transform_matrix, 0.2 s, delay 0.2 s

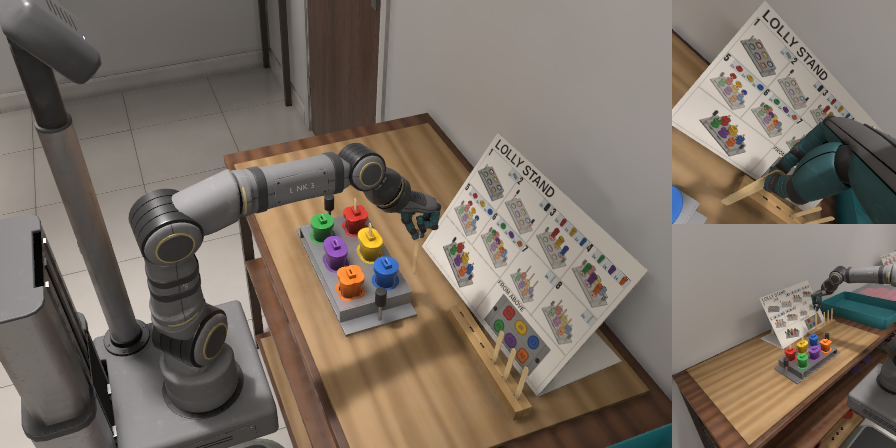R 488 9 226, 6 0 -100, 99 -13 6, 0, tips 13 32 105, 14 42 105, 5 37 56. Base. Camera 49 -765 1046, 25 70 -67, 94 -34 0
matrix: 0.127 0.990 0.062 0.488 0.992 -0.127 0.002 0.009 0.009 0.061 -0.998 0.226; gripper: 0.000; thumb: 0.013 0.032 0.105; index: 0.014 0.042 0.105; middle: 0.005 0.037 0.056
base: 0.000 0.000 0.000

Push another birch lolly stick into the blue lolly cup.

matrix: 0.121 0.991 0.064 0.454 0.993 -0.121 0.002 0.067 0.010 0.063 -0.998 0.224; thumb: 0.014 0.039 0.103; index: 0.015 0.036 0.104
